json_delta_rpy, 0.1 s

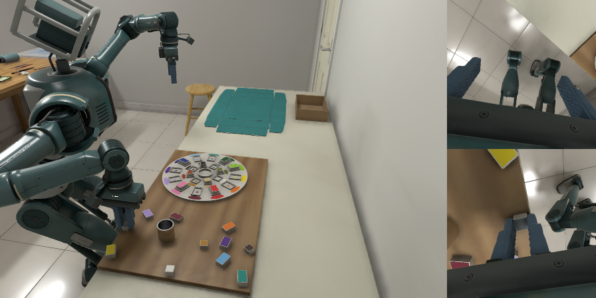R 194 -442 31, 0 0 -100, -91 41 0, 18. L 391 144 251, 0 0 -100, 0 -100 0, 110. Base. Camera 290 -1117 607, 21 85 -48, 97 -24 1

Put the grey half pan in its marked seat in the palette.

{"right": {"position": {"x": -0.1, "y": 0.0, "z": 2.8}, "grip": 0.13}}
